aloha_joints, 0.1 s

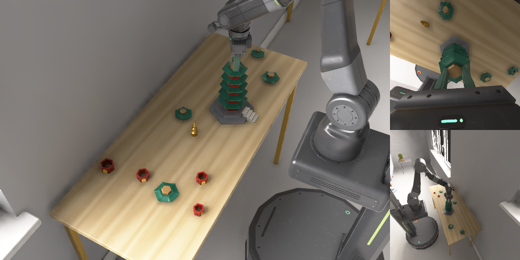R joints 7 30 99 0 51 -36, 469 -118 926, 0 0 -100, 48 -88 0, 32. Torso joints 441. Base. Camera 59 966 1852, 31 -60 -74, -89 -47 0
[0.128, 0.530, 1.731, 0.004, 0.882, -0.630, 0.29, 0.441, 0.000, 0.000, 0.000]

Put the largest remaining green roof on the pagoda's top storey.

[0.128, 0.530, 1.732, 0.005, 0.881, -0.631, 0.42, 0.441, 0.000, 0.000, 0.000]
